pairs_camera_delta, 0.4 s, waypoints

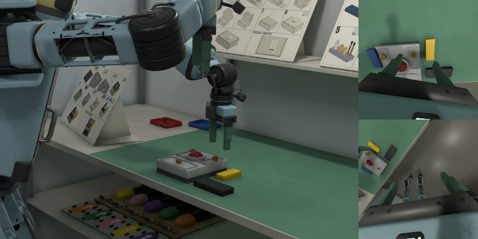R 51 -131 1362, -2 97 23, 13 24 -96, 110. L 124 69 1770, -2 97 24, 43 23 -87, 77. Base. Camera 1362, 2 -97 -23

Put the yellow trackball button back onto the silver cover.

R: position x=+0 y=+1 z=+0 rotation rx=-0.1 ry=+0.0 rz=+0.0 | L: position x=+13 y=+9 z=-13 rotation rx=+0.7 ry=-48.9 rz=-12.5 grip=+13 | base forward=+0 left=+0 turn_left=+0.0
